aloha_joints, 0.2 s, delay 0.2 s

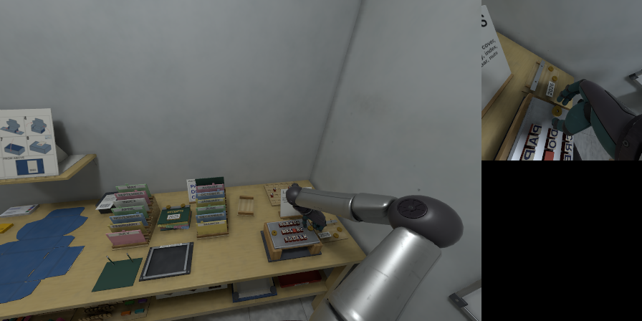R joints 57 51 59 104 96 -81 -46, 480 -220 115, 0 0 -100, -13 -99 0, 35, tips 15 22 124, 24 72 126, 7 72 125, -10 41 66, -21 39 60. Torso joints 658. Base. Camera 31 146 785, 84 -6 -54, -7 -100 0
[0.993, 0.898, 1.033, 1.813, 1.678, -1.406, -0.803, 0.37, 0.015, 0.022, 0.124, 0.024, 0.072, 0.126, 0.007, 0.072, 0.125, -0.010, 0.041, 0.066, -0.021, 0.039, 0.060, 0.658, 0.000, 0.000, 0.000]

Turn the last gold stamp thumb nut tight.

[1.357, 0.853, 1.128, 2.072, 1.280, -0.758, -1.529, 0.25, 0.015, 0.027, 0.124, 0.024, 0.064, 0.126, 0.007, 0.066, 0.125, -0.010, 0.041, 0.065, -0.021, 0.039, 0.059, 0.658, 0.000, 0.000, 0.000]
